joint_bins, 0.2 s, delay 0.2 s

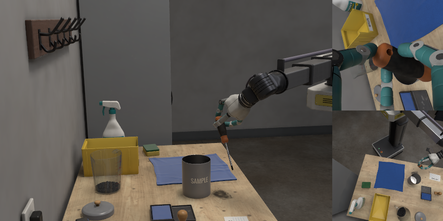R joints -91 197 197 -51 -101 -73, 228 789 272, 77 -18 -62, -56 27 -78, 32, tips 0 -23 145, 20 12 145, -22 11 146. Torso joints 844. Camera -578 2036 648, 63 -74 -22, -76 -65 -2

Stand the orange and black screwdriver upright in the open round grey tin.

129 132 131 105 135 110 31 128 128 128 129 127 128 128 129 128 128
